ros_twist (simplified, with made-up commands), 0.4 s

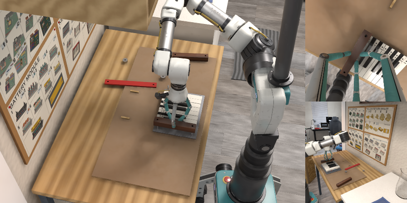R 373 -40 86, 3 9 -100, -21 -97 -9, 30, tips 0 -25 199, 16 10 198, -16 11 198. Base. Camera 419 1043 1513, 3 -64 -77, -100 -3 -1

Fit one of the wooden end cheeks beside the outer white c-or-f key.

twist: {linear: {x: -0.001, y: 0.000, z: -0.017}, angular: {x: 0.00, y: 0.00, z: 0.00}}
gripper: {position: 0.014}
thumb: {thumb_x: 0.000, thumb_y: 0.000, thumb_z: 0.000}
index: {index_x: 0.000, index_y: 0.000, index_z: 0.000}
middle: {middle_x: 0.000, middle_y: 0.000, middle_z: 0.000}
cmd_vel: {linear: {x: 0.000, y: 0.000}, angular: {z: 0.000}}
